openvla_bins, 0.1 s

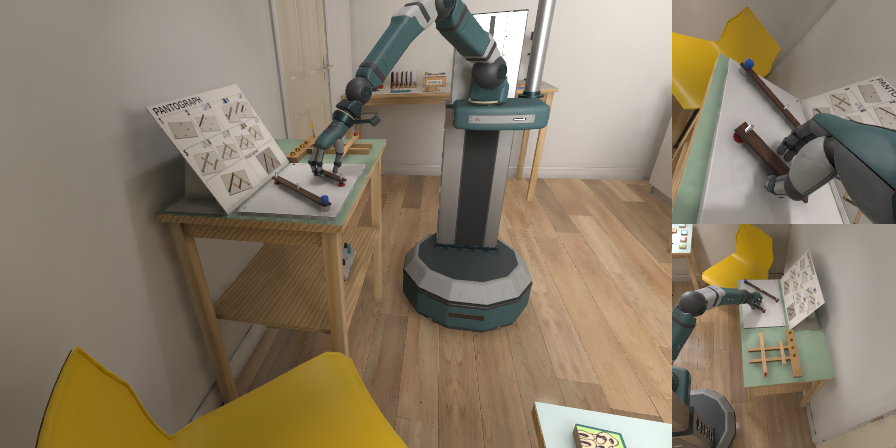R -23 -153 1041, -3 88 48, -79 27 -54, 34, tips 15 22 124, 21 72 125, 4 71 126. Base. Camera 1174, -7 -89 -46

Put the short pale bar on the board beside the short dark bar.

128 124 126 128 128 128 90 128 128 128 128 128 128 128 128 128 128 128 128
